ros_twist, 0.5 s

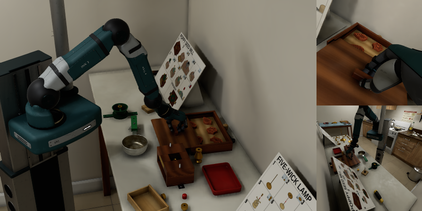R 182 553 56, -22 13 -97, 56 83 -2, 11, tips 15 32 124, 22 58 126, 4 59 125. Base. Camera 1418 -747 1245, -62 60 -51, 70 72 -1

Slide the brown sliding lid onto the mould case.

twist: {linear: {x: 0.045, y: 0.071, z: -0.001}, angular: {x: 0.00, y: -0.04, z: 0.02}}
gripper: {position: 0.019}
thumb: {thumb_x: -0.003, thumb_y: -0.041, thumb_z: 0.009}
index: {index_x: 0.003, index_y: 0.031, index_z: 0.008}
middle: {middle_x: -0.001, middle_y: 0.018, middle_z: 0.005}
cmd_vel: {linear: {x: 0.000, y: 0.000}, angular: {z: 0.000}}
